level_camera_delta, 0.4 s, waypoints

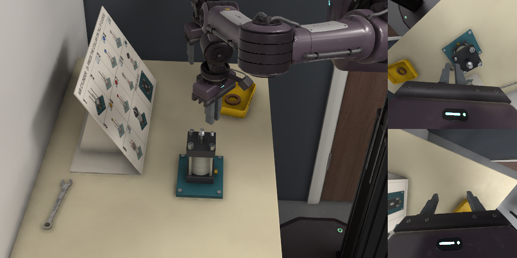R 47 1061 1589, 0 100 0, 92 0 38, 70. L 63 968 1183, 0 100 0, -66 0 -75, 12. Base. Camera 1995, 1 65 76, 100 -2 0

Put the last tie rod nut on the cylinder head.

R500500500 L500515488500424500488 B500500500
